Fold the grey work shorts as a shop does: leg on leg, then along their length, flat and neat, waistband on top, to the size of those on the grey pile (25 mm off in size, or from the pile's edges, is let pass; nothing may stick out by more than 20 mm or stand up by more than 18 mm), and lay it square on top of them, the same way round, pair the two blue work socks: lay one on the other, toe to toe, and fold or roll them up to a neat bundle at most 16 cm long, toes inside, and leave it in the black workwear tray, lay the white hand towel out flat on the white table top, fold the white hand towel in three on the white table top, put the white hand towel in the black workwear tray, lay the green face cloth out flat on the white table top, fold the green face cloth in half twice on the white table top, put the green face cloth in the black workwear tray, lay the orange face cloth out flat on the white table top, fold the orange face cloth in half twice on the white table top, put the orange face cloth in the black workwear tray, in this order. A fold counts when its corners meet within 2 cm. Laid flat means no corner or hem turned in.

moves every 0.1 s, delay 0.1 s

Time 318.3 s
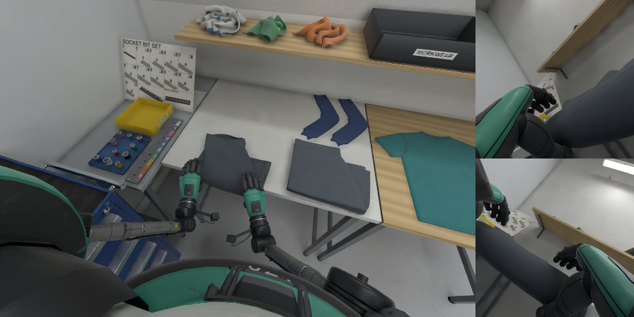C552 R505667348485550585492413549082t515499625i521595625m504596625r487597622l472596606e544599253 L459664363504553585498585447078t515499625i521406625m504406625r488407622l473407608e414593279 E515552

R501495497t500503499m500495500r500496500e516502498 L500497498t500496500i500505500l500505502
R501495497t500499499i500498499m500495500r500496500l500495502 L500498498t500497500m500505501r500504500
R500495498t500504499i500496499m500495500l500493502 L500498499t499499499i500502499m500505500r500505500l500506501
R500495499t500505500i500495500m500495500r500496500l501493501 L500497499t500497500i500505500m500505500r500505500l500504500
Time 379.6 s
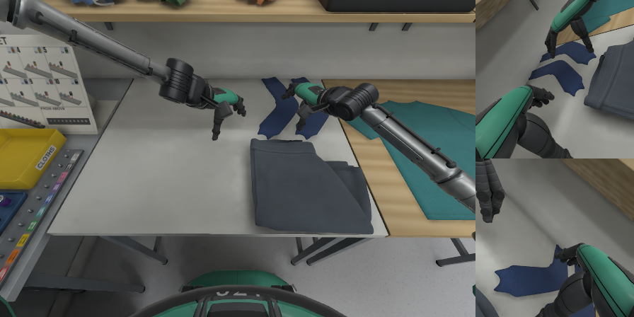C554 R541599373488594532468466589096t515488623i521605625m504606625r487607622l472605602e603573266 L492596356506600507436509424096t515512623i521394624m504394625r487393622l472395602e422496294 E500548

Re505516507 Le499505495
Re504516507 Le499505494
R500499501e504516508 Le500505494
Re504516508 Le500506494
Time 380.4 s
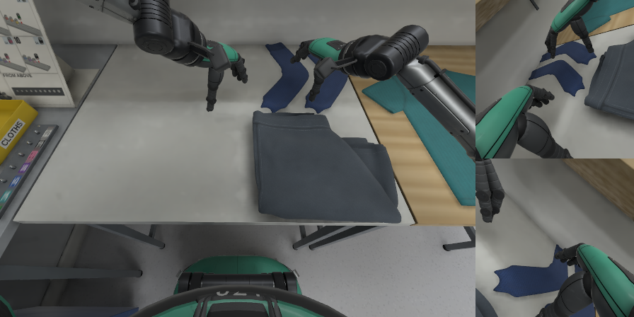C558 R541579364488594532469466589096t515488623i521605625m504606625r487607622l472605602e606567264 L492577348506600507435509424096t515512623i521394624m504394625r487393622l472395602e420482282 E500548

R500502500e501504502 L500502499499500500500e497506501
R500501500e501503501 L500500500e498504501
L500501500e499503501
hold
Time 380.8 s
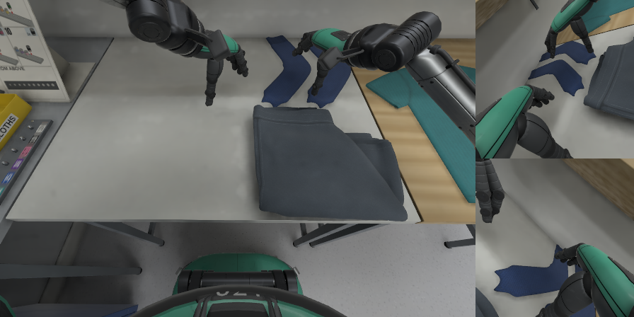C559 R541577363488594532469466589096t515488623i521605625m504606625r487607622l472605602e607566264 L492574346506600506436509424096t515512623i521394624m504394625r487393622l472395602e419482280 E500548

hold
hold
hold
R501500499 L501501499 B501501500
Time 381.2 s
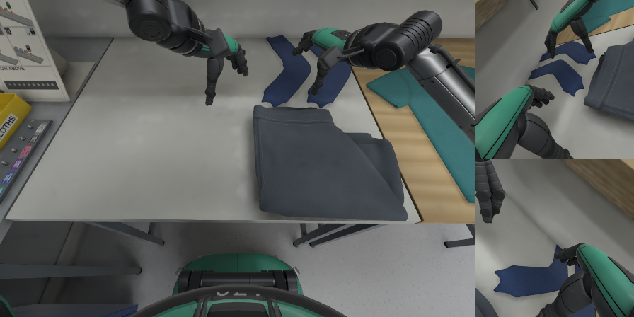C559 R541576363488594532469466589096t515488623i521605625m504606625r487607622l472605602e607566264 L492574346506600507435509424096t515512623i521394624m504394625r487393622l472395602e419482280 E500548

R503500498 L502500498 B502503500
R504500497 L503500497 B503504500
R504501496 L505500496 B504505500
R506501495 L507500495 B505507500
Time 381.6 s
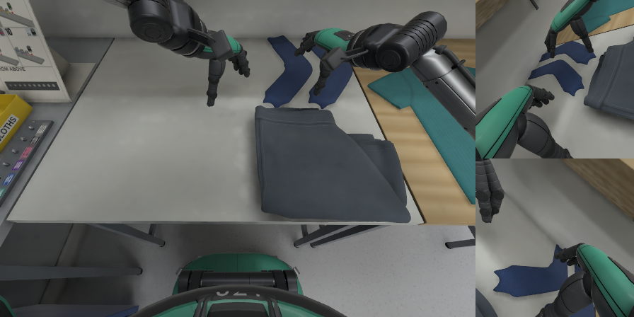C559 R543576362488594532469466589096t515488623i521605625m504606625r487607622l472605602e608566263 L493574345506600507435509424096t515512623i521394624m504394625r487393622l472395602e420481280 E500548

R508500494 L508500494 B506508500
R509499493 L509500493 B506509500
R510500492 L510500493 B507511500
R511500492 L511500492 B508512499
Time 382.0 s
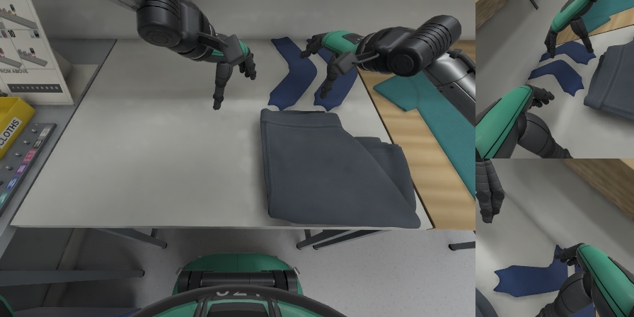C559 R546577359488594532469466589096t515488623i521605625m504606625r487607622l472605602e611564259 L497574342506600506435509424096t515512623i521394624m504394625r487393622l472395602e423479279 E500548

R511500492 L511500491 B509512499
R512501491 L512501491500499500500 B509512500
R513500491 L513500491 B509513500
R513500491 L513500491 B509513500
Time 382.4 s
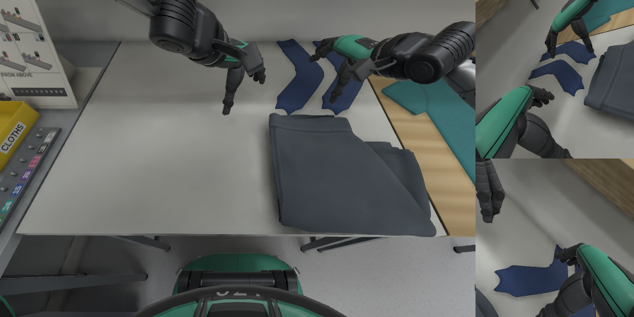C559 R552577356488594532469466588096t515488623i521605625m504606625r487607622l472605602e616560253 L502574339506600507436509424096t515512623i521394624m504394625r487393622l472395602e426479279 E500548

R512499491 L512500490 B509513500
R512500491 L512500491 B509513500
R512500491 L512500492 B509512499
R511500492 L511500492 B509511499
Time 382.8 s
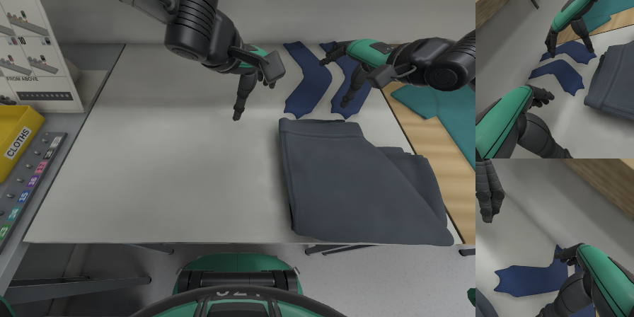C559 R557576352488594532469466588096t515488623i521605625m504606625r487607622l472605602e620554247 L508574335506600507436509424096t515512623i521394624m504394625r487393622l472395602e428479281 E500548

R511500493 L511499492 B508511500
R509500493 L509500493 B507510500
R507500493 L507500494 B506508500
R506500495 L506500495 B505507500
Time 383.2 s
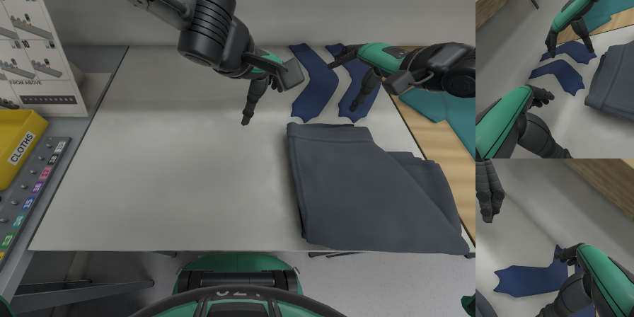C559 R561577349488594532468466588096t515488623i521605625m504606625r487607622l472605602e624547242 L512574332506600506436509424096t515512623i521394624m504394625r487393622l472395602e430480281 E500548

R506500496 L506500496 B503505500
R504500497 L504499497 B502504500
R503499498 L503499497 B502502500
hold
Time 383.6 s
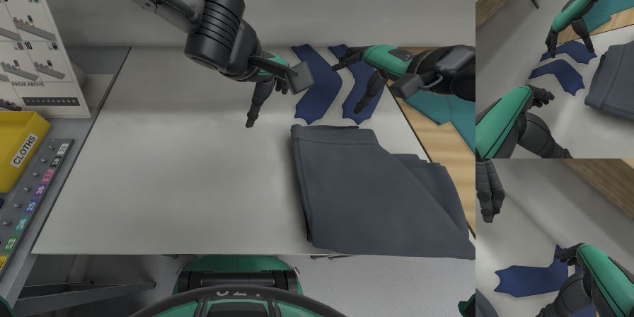C559 R563577347488594532469466588096t515488623i521605625m504606625r487607622l472605602e625542240 L514574330506600506436509424096t515512623i521394624m504394625r487393622l472395602e431480282 E500548

hold
hold
hold
hold
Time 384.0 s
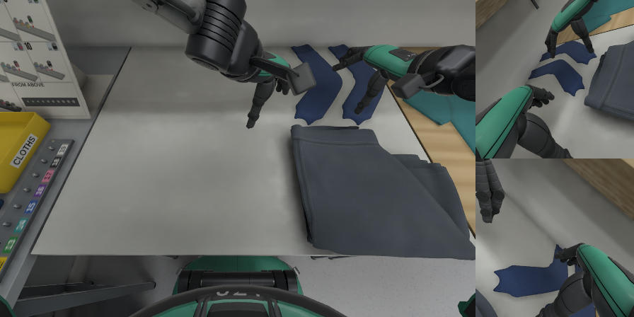C559 R563577347488594532469466589096t515488623i521605625m504606625r487607622l472605602e624541240 L514574330506600506436509424096t515512623i521394624m504394625r487393622l472395602e431480282 E500548

hold
hold
hold
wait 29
R508501504497495498500t500504501i500497501m500496500r500496500l500497502 L511501507499498501500t500497501i500504501m500504500r500504500l500503502e505509510
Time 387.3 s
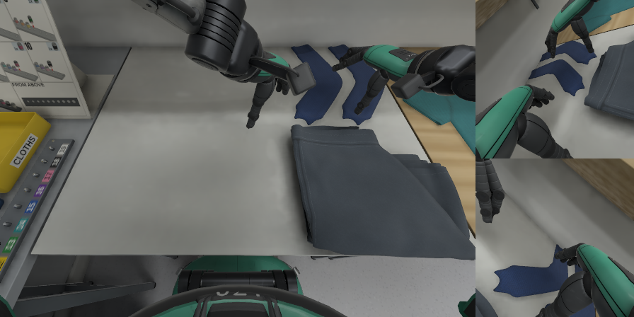C559 R563577347488594532468466588096t515488623i521605625m504606625r487607622l472605602e625541240 L514574330506600506436509424096t515512623i521394624m504394625r487393622l472395602e431480282 E500548

R516503509495489496500t500510502m500498500r500493500l500495503 L521503515499495501500t500494502i500507502m500502500r500508500l500505503e510519519
R519503511494487496500t500522504i499491503m500495501 L525504519498494501500t500498501i500506501m500502500r500502500l500501501e512525522
R519503511494487496500t500506500i500497500m500496500r500498500l500498501 L525504520498494501500t500495500i500506500m500505500r500504500l500503502e512527521
R518502510494487496500t500501499i500493499m500491500r500496500l501496502 L525503519499494501500t500495500i500504500r500504500l500504502e515528520
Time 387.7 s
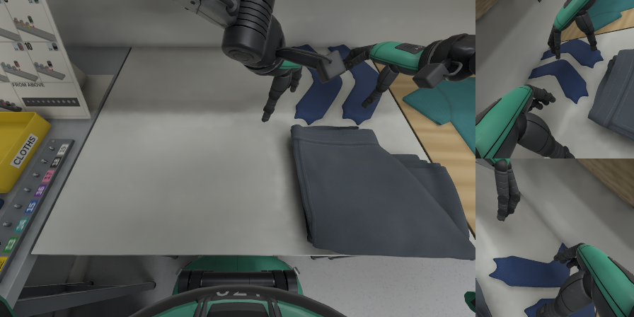C559 R570578350489597523454474585083t515502626i521598627m504603626r487601622l472600605e623544242 L523575336504600504441505419095t515509624i521401626m504396625r487398622l472399604e434487289 E500548

R517502510494487496500t500498498i500498498m499489499r500493500l501494503 L525502518499494501500t500492500i500505500m500507500r500506500e515531519
R517503510494487496500t500502499i500493499m499490500r500489500 L524502517499494501500t500491500i500505500m500505500e517532517
R518503510494487495500t500505500i500495500r500489500l500494502 L524504518499494501500t500493499i500505500m500507500r500506500l500505502e522526512
R518503510494487495500t500505500i500493500m500495500r500495500 L524504519499494501500t500494499i500505500r500509500l500503501
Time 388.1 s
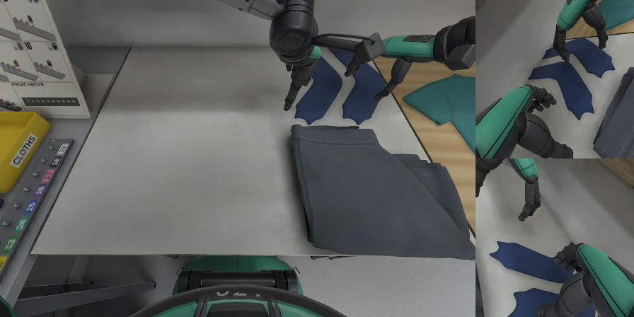C559 R578579354491599512437485576074t515502624i521592625m504591625r487592622l473594607e620552251 L533577344501600501449502414078t515499625i521407625m504404625r487404622l472403606e441500297 E500548

R517504510495488496500t500505500i500494500m500495500r500495500l500495502e492504515 L525504518499495501500i500505500m500505500r500506500l500505502e529520505
R511511507496490497500t500505500i500494500m500495500r500495500l500492501e489504519 L523512515500496501500t500495500i500505500m500505500r500504500l500506502e525529506
R505517505497493497500t500507500i500494500m500493500r500493500 L520521512500496500500t500496500i500505500m500505500r500504500l500509502e521537507
R502520505498495497500t500510500i500494500l500492500 L519524512501496499500t500496500i500505500m500505500e520537504
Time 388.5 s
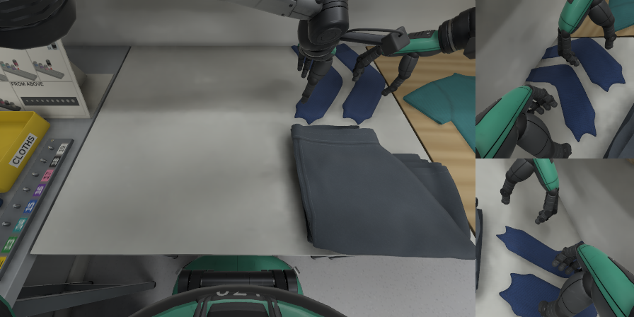C559 R584583358495600504424494565062t515508624i521584625m504585625r487584622l473585610e615555261 L543581351499600499456499410066t515493624i521413625m504411625r487411622l472410609e453511300 E500548

R502523504498495497500t500506500i500493500m500493500r500493500 L518527511501496500500t500496500i500505500m500505500r500504500l500505500e522539501
R503521504498495497500t500509500l500496500 L519525511501496500500t500496500i500505500m500505500r500505500l500503500e524537497
R503520503499495497500t500503500i500495500m500495500r500495500l500496500 L518524510501496499500t500496500m500505500e524534494
R502512502t500503500i500495500m500495500r500495500l500496500 L511515506t500497500m500501500r500504500e515521496
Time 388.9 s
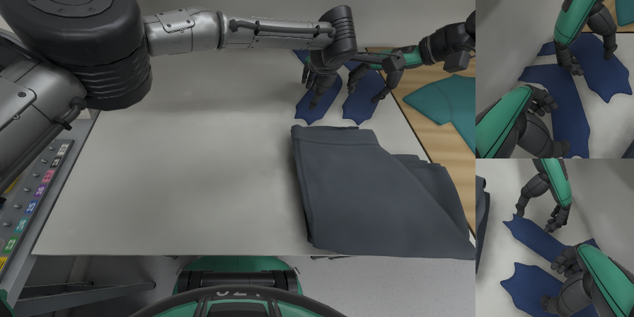C559 R585593359499600500419499559045t515518624i521577625m504577625r488577622l473579609e611557265 L552593356500600499461499408055t515488624i521419625m504417625r487417622l472418610e463527300 E500548

R500503500t500503500i500498500m500499500l500496500 L504504502t501489499i500506500m500503500
R499499499500500500500t501513498i500494499m500497499l500498500 Lt500499500i500501500
Rt500501500i500499500m500498500 L500499499501500500500t500496500i500502500
Rt500504499i500497500 Lt499504500i500497500
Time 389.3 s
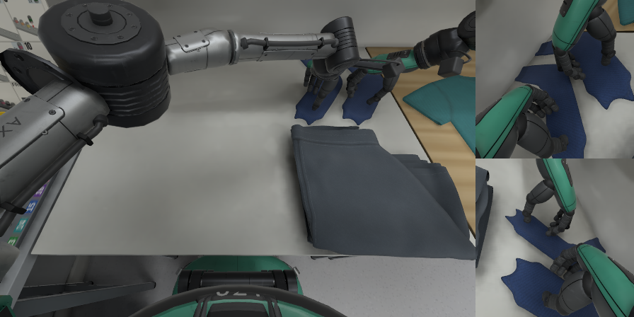C559 R585595360500600500418500557032t516525624i521571625m504574625r488573622l472575609e610558266 L553595357500600500462500407046t515482624i521423625m504420625r487420622l472418610e467532299 E500548

R501500500t499495501i500501501 Lt500503500
R503502498 L500501500
R505504497 L500504500e500507500
R507505496 L500505500e499510500
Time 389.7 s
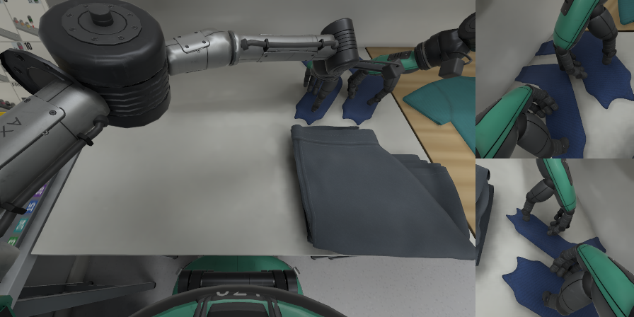C559 R586596359500600500418500557035t515522624i521572626m504572625r488573622l472575609e610558266 L553595357500600500463500407050t515485624i521421625m504421625r487420622l472418610e467532299 E500548

R507504496 L500504501e499508499
L500502500
hold
hold
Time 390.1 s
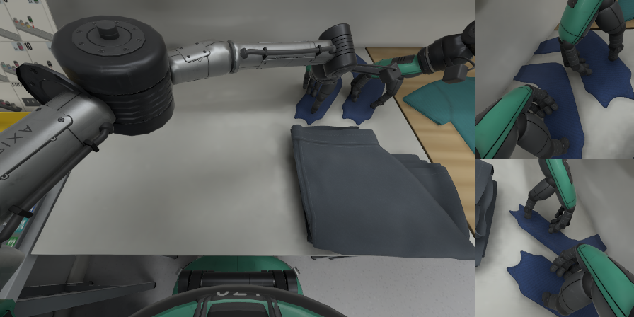C559 R588597358500600500418500557036t515522625i521572626m504572625r488573622l472575609e611558264 L553597357500600500462500407050t515486624i521421625m504421625r487420622l472418610e467536299 E500548

hold
R500500500
hold
R500501499 L499500500
R500502499 L499502500
R500502500 L500503500
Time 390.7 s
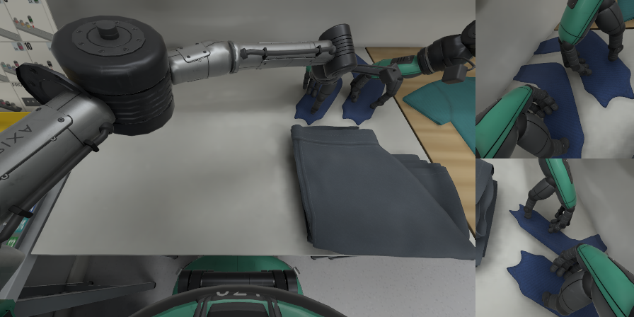C559 R588597358500600500418500557036t515522625i521572626m504572625r488573622l472575609e611558264 L553597357500600500463500407050t515486624i521421625m504421625r487420622l472418610e467536299 E500548

R500503500 L500503500
R500503500 L500503500
R500503500 L500503500
R500503500 L500503499
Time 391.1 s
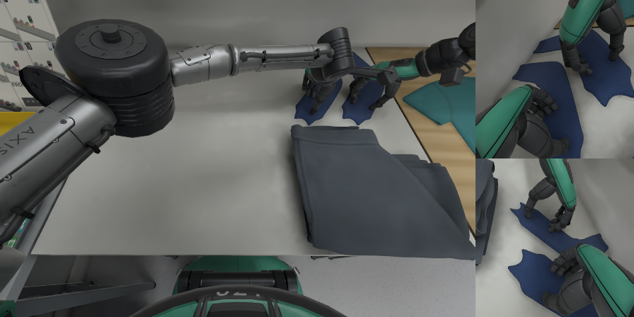C559 R588599358500600500418500557036t515522625i521572626m504572625r488573622l472575609e611559264 L553599357500600500463500407050t515486624i521421625m504421625r487420622l472418610e467537299 E500548

R500504500 L500504499
Ri500501500 L500504500
R500504500
hold
Ri500501500
Rm501501501
hold
Lm499499501
